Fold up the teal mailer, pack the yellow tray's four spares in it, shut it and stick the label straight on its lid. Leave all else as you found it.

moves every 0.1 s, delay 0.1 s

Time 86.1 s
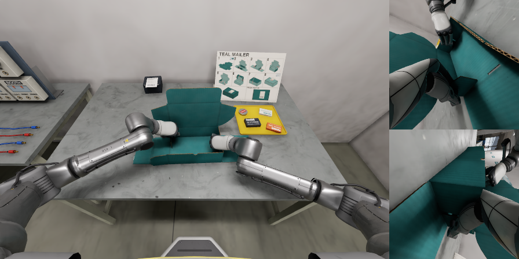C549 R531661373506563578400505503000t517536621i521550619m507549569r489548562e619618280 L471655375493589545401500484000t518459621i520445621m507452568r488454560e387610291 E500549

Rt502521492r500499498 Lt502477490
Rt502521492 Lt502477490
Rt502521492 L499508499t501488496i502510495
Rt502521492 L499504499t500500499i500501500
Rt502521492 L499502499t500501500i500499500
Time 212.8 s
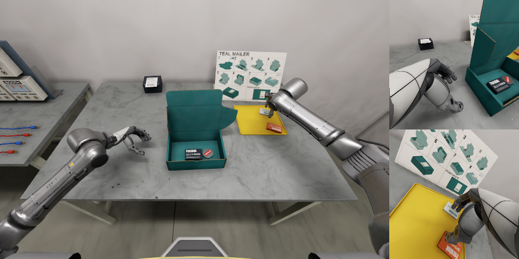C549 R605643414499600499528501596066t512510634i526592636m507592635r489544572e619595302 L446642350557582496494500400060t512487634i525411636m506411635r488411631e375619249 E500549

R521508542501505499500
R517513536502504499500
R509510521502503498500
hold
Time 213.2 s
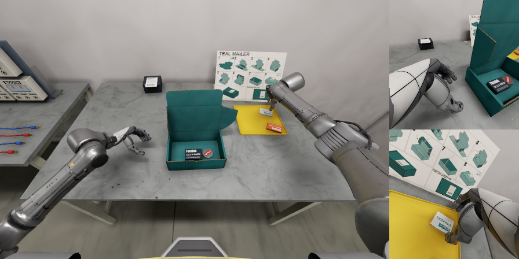C549 R613648428499600499533501594066t512510634i526592636m507592635r489544572e605590315 L447642350557582496494500400060t512487634i525411636m506411635r488411631e375619249 E500549

R499499499
hold
R499501499
R498512500
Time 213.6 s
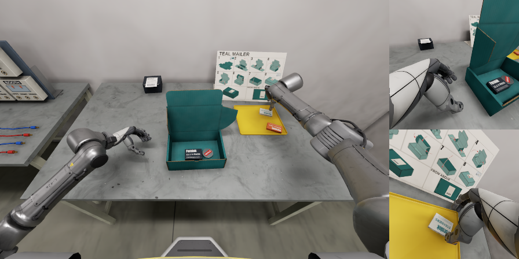C549 R613648429500600500533499594066t512510634i526592636m507592635r489544572e604590315 L446642350557582496494500400060t512487634i525411636m506411635r488411631e375619249 E500549

R498524499
R498530498
R500529498
R499521499
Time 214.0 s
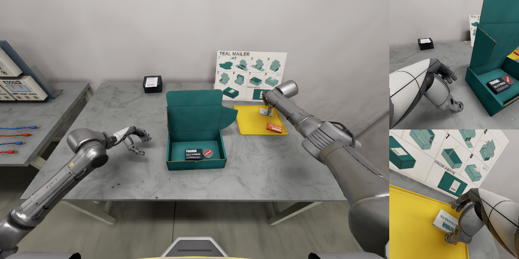C549 R613660429500600500533500594066t512510634i526592636m507592635r489544572e598593317 L447642350557582496494500400060t512487634i525411636m506411635r488411631e375619249 E500549

R499511498
R500503498
hold
hold
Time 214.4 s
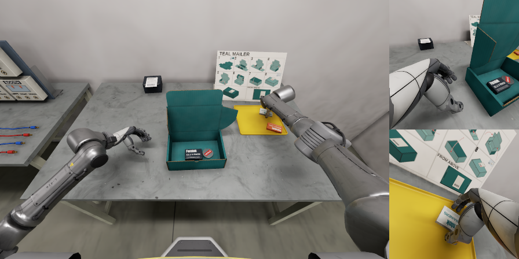C549 R613663429500600501533499594066t512510634i526592636m507592635r489544572e595594318 L447642350557582496494500400060t512487634i525411636m506411635r488411631e375619249 E500549

R499499498t500503500i500498500m500498500
Rt501506500i500495500m500495500
Rt501509500i500492500m500492500
Rt502511500i500490500m500489500
Rt502510501i500489500m500489500
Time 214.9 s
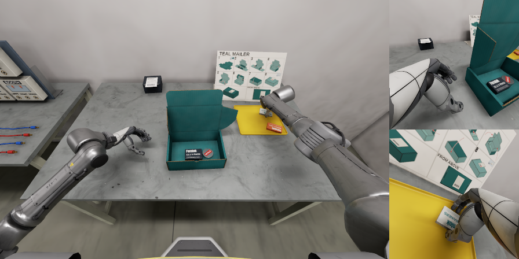C549 R613663429501600501533499594051t513518634i526585636m507584635r489544572e595594318 L447642350557582496494500400060t512487634i525411636m506411635r488411631e375619249 E500549

Rt500505500i499497500m500498500r500500499
Rt500511498i499497499m500497498r500500497
Rt501517497i499495499m499494498
Rt501515497r500500497
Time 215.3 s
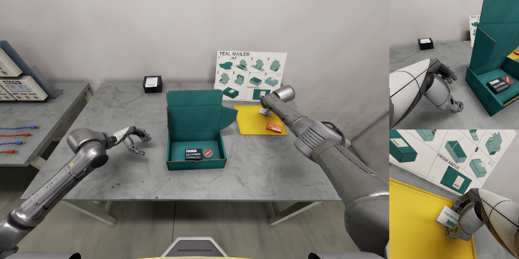C549 R613663429500600500533500594045t514521634i526583635m507583635r489544569e595594318 L447642350557582496494500400060t512487634i525411636m506411635r488411631e375619249 E500549

Rt501516497i499490499m500490498r500500497
Rt501516497r500500497
Rt501516497r500500497
Rt501517497r500501497
R500496497t500517497r500501497
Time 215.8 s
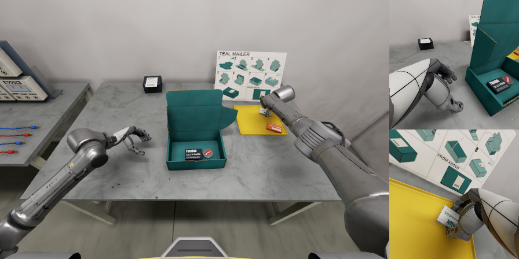C549 R613663429500600501533499594045t514521634i525582636m507582635r489544565e595594318 L447642350557582496494500400060t512487634i525411636m506411635r488411631e375619249 E500549

R500478497t500517497r500501497
R498459495500499500500t500517497r500501497
R493455483500498501500t500517497e538495482
R486463470500497501500t500517497r500501499e542501474
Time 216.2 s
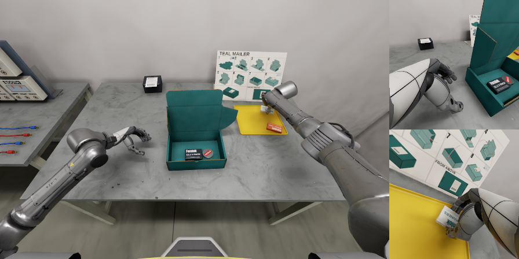C549 R612652427501600501533499595045t514521634i525582636m507582635r489545561e607593312 L447642350557582496494500400060t512487634i525411636m506411635r488411631e375619249 E500549

R480478459499495500500t500517496r500501499
R476489455499494501500t500517496
R475494453499494501500t500517496
R475496452499495501500t500517497
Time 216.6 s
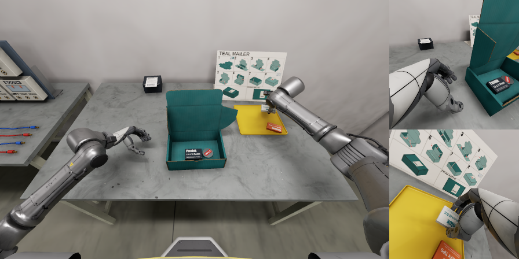C549 R603644411501600501526498596045t514521634i525581636m507581635r489546560e621598298 L446641350557582496494500400060t512487634i525411636m506411635r488411631e375619249 E500549

R475495452499495501500t500517497
R475495452498494501500t500517497e519503473
R475495452498494501500t500517497i500492499m499492498
R475496452499494501500t500518497
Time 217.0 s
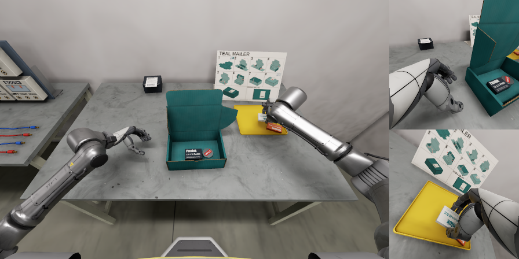C549 R593642391501600501519498598045t514521634i525581636m507581635r489546560e630600285 L446641350557582496494500400060t512487634i525411636m506411635r488411631e375619250 E500549

R475496452499494500500t500517497
R475495452499494500500t500517497
R471495455498494500500t500517496
R466494459498494501500t500517496
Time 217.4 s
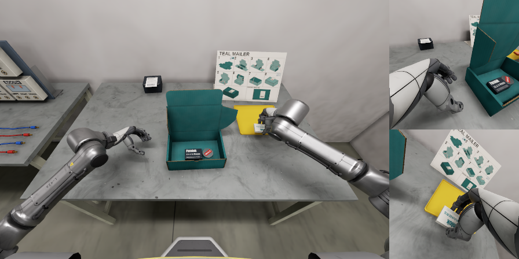C549 R582640371501600502511498599045t514521634i526581636m507581635r489546560e634603275 L446641350557582496494500400060t512487634i525411636m506411635r488411631e375619250 E500549

R459494468499494501500t500517496e494507502
R454493476499494500500t499517497e487509512
R450493481499495500500t499517497e480512519
R449493483499495500500t499517497
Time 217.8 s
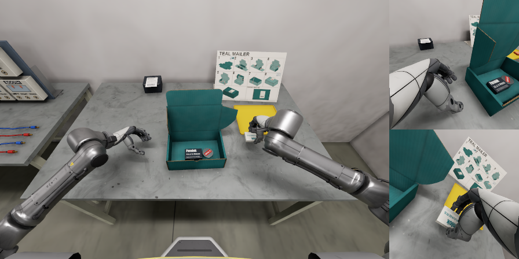C549 R564638359500600501502499600045t514521634i526581636m507581635r489546560e629607278 L446641350557582496494500400060t512487634i525411636m506411635r488411631e375619250 E500549

R449493485499495500500t499517497
R449494486499495500500t499517497
R448495490t499517497
R447497494500498501500t499517496m500492498
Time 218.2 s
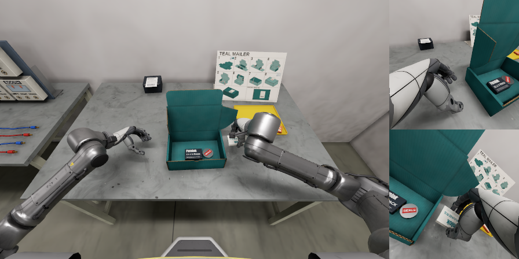C549 R543636353501600500496500600045t514521634i526581636m507581635r489546560e615614288 L447642350557582496494500400060t512487634i525411636m506411635r488411631e375619250 E500549

R447499496t499517496e457511527
R448499496t499517496e455508526
R448499497t499517497e453507524
R449501497t499517497e452506520
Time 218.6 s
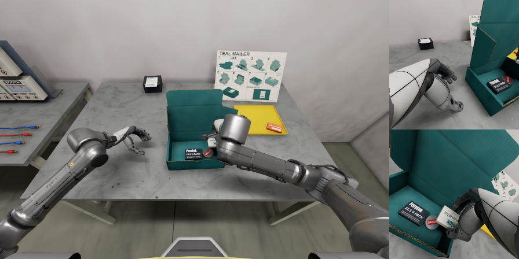C549 R520635352500600500495500600045t514521633i526581636m507581635r489546560e596618298 L447641350557582496494500400060t512487634i525411636m506411635r488411631e375619250 E500549

R453510498t499517497e458507512
R460521499t499517497e466508504
R477536501t499517497e483510494
R492544502t499517497e498511488
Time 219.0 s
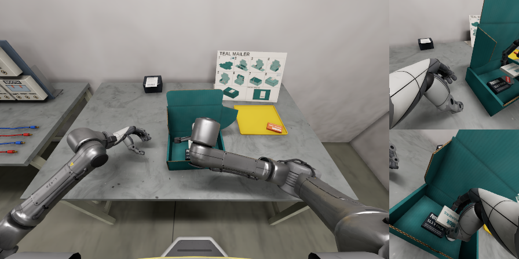C549 R501642351500600500495500600045t514521634i526581636m507581635r489546560e583622301 L447642350557582496494500400060t512487634i525411636m506411635r488411631e376619250 E500549

R501535502t499517497
R503520500t499517497
R503513499t499517496
R502511499t499513498i499494499m500494499
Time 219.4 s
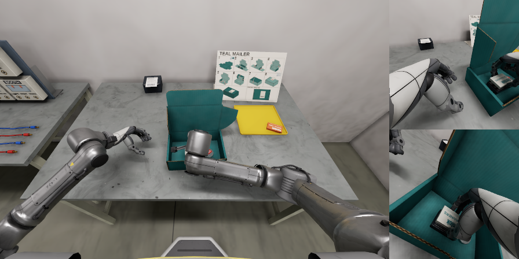C549 R500655352500600500494500600045t514521634i526581636m507581635r489546560e583625297 L447641350557582496494500400060t512487634i525411636m506411635r488411631e375619250 E500549

R501506500t500504500i500498500m500498500
Rt500499500i500501500m500501500
hold
Ri500501500m500501500
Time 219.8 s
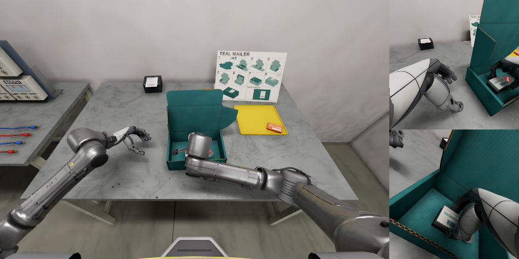C549 R500657352500600500495500600048t513518634i526583636m507583635r489546560e583625296 L447642350557582496494500400060t512487634i525411636m506411635r488411631e375619250 E500549

Rt500499500i500501500m500501500
Rt500498500i500503500m500503500
Rt499494500i500506500m500506500r500499503
Rm500505500r500499506
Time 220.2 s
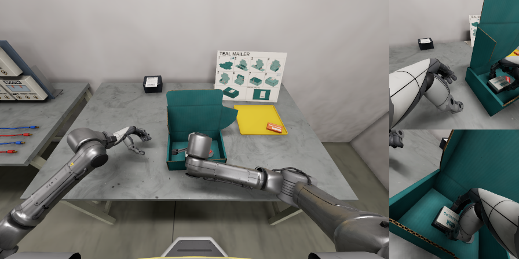C549 R500657352500600500495500600054t513516634i526586636m507586635r489546560e584625296 L447642350557582496494500400060t512487634i525411636m506411635r488411631e375619250 E500549

Rm500502500r500499507
Rt500499500i499500500r500499506
Rr500499505
Rr500499504
